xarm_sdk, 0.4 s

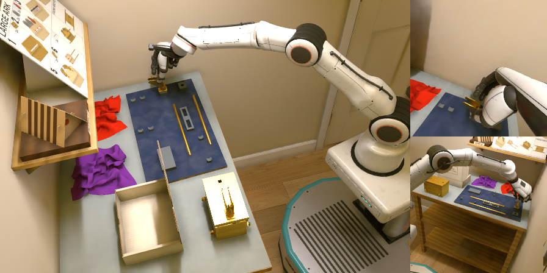R 570 -709 106, 36 -8 -93, -22 -98 0, 32, tips 21 40 177, 34 93 178, 9 93 178, -14 57 94, -30 55 85. Camera 885 507 1136, -25 -61 -76, -89 44 -6
arm.set_servo_cartesian([570.1, -708.6, 106.0, -179.7, -21.7, -12.5])
arm.set_gripper_position(198)
arm.move_thumb(21.0, 39.9, 176.7)
arm.move_index(33.8, 92.8, 177.9)
arm.move_middle(9.0, 93.1, 177.5)
arm.move_ring(-14.2, 57.3, 93.6)
arm.move_little(-30.1, 55.1, 84.8)

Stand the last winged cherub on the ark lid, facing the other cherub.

arm.set_servo_cartesian([569.9, -708.4, 83.2, -180.2, -21.8, -12.3])
arm.move_thumb(21.2, 39.4, 176.8)
arm.move_ring(-14.3, 57.3, 92.9)
arm.move_little(-29.7, 55.0, 84.9)
